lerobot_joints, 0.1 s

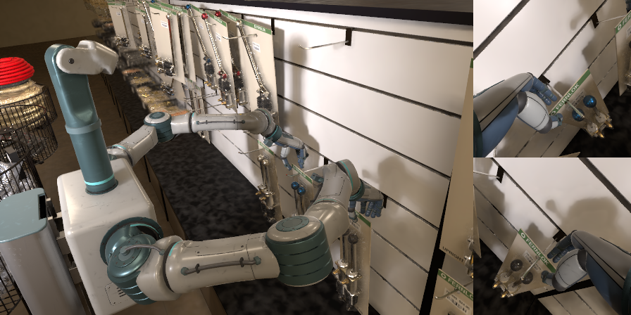R joints 111 43 63 89 -90 -52 61, 679 -153 932, 9 3 -100, 98 15 10, 27, tips 15 26 122, 21 69 123, 4 68 123, -12 69 119, -28 71 108. L joints 97 46 83 79 -81 -55 30, 700 176 936, 9 -3 -100, -92 37 -10, 28, tips 15 -26 122, 21 -68 123, 4 -69 123, -12 -69 120, -28 -72 108. Torso joints 747. Camera 28 -730 1564, 39 80 -46, 88 -47 -8
{"right_j1.pos": 111.3, "right_j2.pos": 42.8, "right_j3.pos": 63.0, "right_j4.pos": 88.8, "right_j5.pos": -90.1, "right_j6.pos": -51.8, "right_j7.pos": 60.9, "right_grip.pos": 30, "right_thumb_x.pos": 15.3, "right_thumb_y.pos": 26.0, "right_thumb_z.pos": 122.3, "right_index_x.pos": 20.6, "right_index_y.pos": 68.9, "right_index_z.pos": 123.2, "right_middle_x.pos": 4.3, "right_middle_y.pos": 68.1, "right_middle_z.pos": 123.1, "right_ring_x.pos": -12.4, "right_ring_y.pos": 69.1, "right_ring_z.pos": 119.4, "right_little_x.pos": -27.8, "right_little_y.pos": 70.5, "right_little_z.pos": 108.0, "left_j1.pos": 97.1, "left_j2.pos": 45.6, "left_j3.pos": 82.5, "left_j4.pos": 79.0, "left_j5.pos": -80.8, "left_j6.pos": -55.1, "left_j7.pos": 30.1, "left_grip.pos": 30, "left_thumb_x.pos": 14.8, "left_thumb_y.pos": -25.9, "left_thumb_z.pos": 122.3, "left_index_x.pos": 20.6, "left_index_y.pos": -68.3, "left_index_z.pos": 123.1, "left_middle_x.pos": 3.9, "left_middle_y.pos": -68.8, "left_middle_z.pos": 123.1, "left_ring_x.pos": -12.0, "left_ring_y.pos": -68.7, "left_ring_z.pos": 119.6, "left_little_x.pos": -27.7, "left_little_y.pos": -72.2, "left_little_z.pos": 107.9, "t1.pos": 746.5}

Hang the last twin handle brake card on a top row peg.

{"right_j1.pos": 115.0, "right_j2.pos": 44.1, "right_j3.pos": 63.2, "right_j4.pos": 90.9, "right_j5.pos": -86.6, "right_j6.pos": -54.9, "right_j7.pos": 60.5, "right_grip.pos": 29, "right_thumb_x.pos": 15.3, "right_thumb_y.pos": 26.1, "right_thumb_z.pos": 122.3, "right_index_x.pos": 20.6, "right_index_y.pos": 69.1, "right_index_z.pos": 122.5, "right_middle_x.pos": 4.3, "right_middle_y.pos": 67.6, "right_middle_z.pos": 123.1, "right_ring_x.pos": -12.4, "right_ring_y.pos": 68.5, "right_ring_z.pos": 119.6, "right_little_x.pos": -27.8, "right_little_y.pos": 70.7, "right_little_z.pos": 107.5, "left_j1.pos": 100.5, "left_j2.pos": 47.2, "left_j3.pos": 82.4, "left_j4.pos": 80.7, "left_j5.pos": -78.9, "left_j6.pos": -57.7, "left_j7.pos": 31.2, "left_grip.pos": 30, "left_thumb_x.pos": 14.4, "left_thumb_y.pos": -25.3, "left_thumb_z.pos": 121.7, "left_index_x.pos": 20.6, "left_index_y.pos": -68.3, "left_index_z.pos": 123.1, "left_middle_x.pos": 4.6, "left_middle_y.pos": -69.2, "left_middle_z.pos": 122.6, "left_ring_x.pos": -12.0, "left_ring_y.pos": -68.4, "left_ring_z.pos": 119.7, "left_little_x.pos": -27.7, "left_little_y.pos": -72.4, "left_little_z.pos": 108.0, "t1.pos": 746.5}
